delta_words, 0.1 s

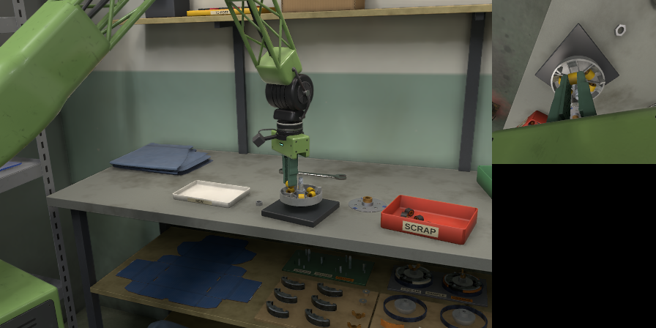R 95 431 1188, -1 100 0, -43 0 90, 13. Base. Camera 511, -1 30 96, 100 4 0

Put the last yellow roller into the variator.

R down 9 tipaway 0 close 13 B500500500
